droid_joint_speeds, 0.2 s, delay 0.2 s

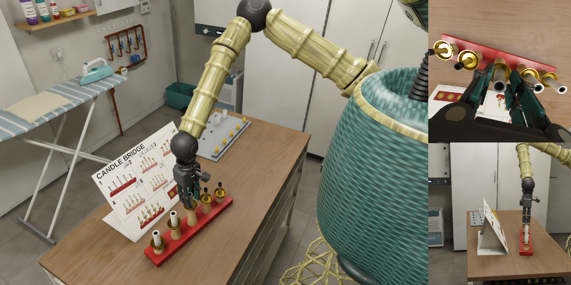R joints 117 2 50 108 -69 -48 101, 589 152 175, -1 -1 -100, 22 97 -1, 32. Torso joints 804. Base. Camera 142 716 947, 42 -69 -60, -86 -51 -1

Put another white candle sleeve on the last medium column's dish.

[0.11, 0.10, 0.13, 0.03, 0.11, -0.15, -0.08, 0.71, 0.001, 0.000, 0.000, 0.00]
